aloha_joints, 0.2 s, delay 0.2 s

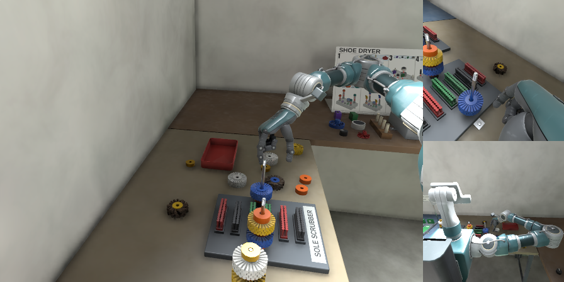R joints 120 83 -117 132 91 -47 38, 419 -160 122, -11 35 -93, 95 32 1, 44, tips 15 7 124, 15 87 125, 6 44 71, -10 41 63, -21 39 56. Torso joints 591. Base. Camera 501 574 538, 12 -88 -45, -99 -14 1
[2.095, 1.441, -2.038, 2.304, 1.589, -0.824, 0.666, 0.46, 0.015, 0.007, 0.124, 0.015, 0.087, 0.125, 0.006, 0.044, 0.071, -0.010, 0.041, 0.063, -0.021, 0.039, 0.056, 0.591, 0.000, 0.000, 0.000]

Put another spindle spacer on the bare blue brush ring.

[2.118, 1.791, -2.107, 2.336, 1.753, -0.948, 0.183, 0.46, 0.015, 0.006, 0.124, 0.015, 0.087, 0.125, 0.006, 0.044, 0.074, -0.010, 0.041, 0.065, -0.021, 0.039, 0.059, 0.592, 0.000, 0.000, 0.000]
